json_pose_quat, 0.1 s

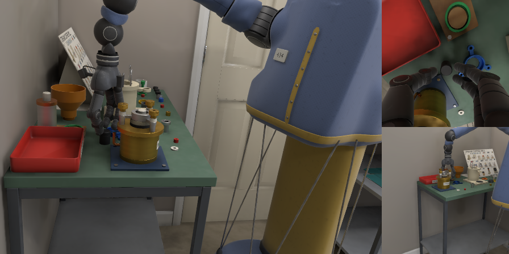R 722 -141 58, 0 0 -100, -75 -67 0, 36, tips 0 -30 176, 15 28 178, -15 28 178. Camera 1015 742 400, -53 -78 -33, -85 52 13
{"arm": {"position": [0.722, -0.141, 0.058], "rotation": [0.001, 0.912, -0.409, -0.001], "gripper": 0.036, "thumb": [0.000, -0.030, 0.176], "index": [0.015, 0.028, 0.178], "middle": [-0.015, 0.028, 0.178]}}

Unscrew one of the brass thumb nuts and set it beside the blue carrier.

{"arm": {"position": [0.720, -0.139, 0.094], "rotation": [0.001, 0.880, -0.475, -0.001], "index": [0.015, 0.029, 0.177], "middle": [-0.015, 0.029, 0.178]}}
